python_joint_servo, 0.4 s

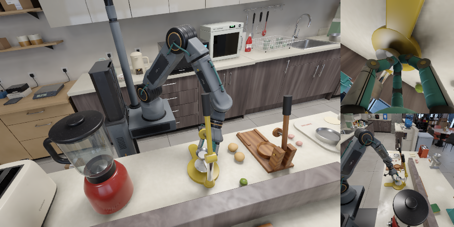R joints 51 37 114 -68 47 -1, 244 -449 41, -39 -38 -84, 91 -32 -28, 0, tips 0 -6 145, 9 5 145, -5 3 146. Torso joints 519. Camera 47 -908 617, 11 83 -54, 97 -20 -10
arm.servo_j([0.897, 0.642, 1.984, -1.192, 0.828, -0.025])
arm.gripper.move(0.000)
arm.move_thumb(0.000, -0.006, 0.145)
arm.move_index(0.009, 0.005, 0.145)
arm.move_middle(-0.005, 0.003, 0.146)
torso.move(0.519)

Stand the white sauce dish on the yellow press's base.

arm.servo_j([0.899, 0.643, 1.987, -1.199, 0.824, -0.018])
arm.move_thumb(0.000, -0.009, 0.143)
arm.move_index(0.006, 0.003, 0.142)
arm.move_middle(-0.005, 0.002, 0.142)
